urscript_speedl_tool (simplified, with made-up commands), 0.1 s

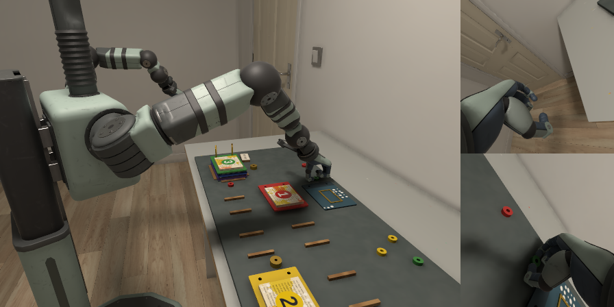R 273 459 847, 1 100 2, 92 -1 40, 7, tips 14 24 91, 15 51 92, 5 36 62, -8 34 56. L -212 334 1262, 0 100 0, -69 0 -72, 17, tips 14 -19 90, 14 -60 91, 6 -36 63, -8 -34 56. Base. Camera 469, -1 39 92, 100 2 0

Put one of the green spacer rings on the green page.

right: speedl(in_tool([0.000, 0.000, 0.000, 0.00, 0.00, 0.00]), a=5)
right: rq_move(255)
right: set_thumb([0.004, 0.025, -0.009])
right: set_index([0.004, -0.020, -0.009])
right: set_middle([0.000, 0.000, -0.016])
right: set_ring([0.000, 0.000, -0.011])
left: speedl(in_tool([0.000, 0.000, 0.000, 0.00, 0.00, 0.00]), a=5)
left: rq_move(199)
left: set_thumb([0.000, 0.000, 0.000])
left: set_index([0.000, 0.000, 0.000])
left: set_middle([0.000, 0.000, 0.000])
left: set_ring([0.000, 0.000, 0.000])
set_base([0.000, 0.000, 0.00])
